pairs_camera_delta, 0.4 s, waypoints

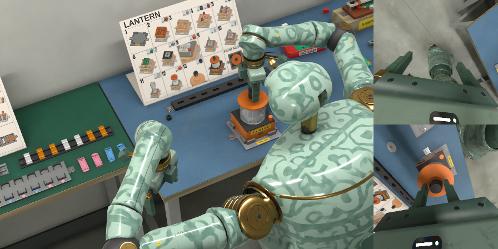R 207 -99 1937, 7 71 71, 18 69 -70, 40. L -63 179 1606, 7 70 71, 45 -65 60, 110. Base. Camera 1471, -7 -71 -71

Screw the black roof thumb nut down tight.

R: position x=+0 y=+0 z=+0 rotation rx=-2.8 ry=-30.2 rz=-29.9 | L: position x=+0 y=+0 z=+1 | base forward=+0 left=+0 turn_left=+0.0
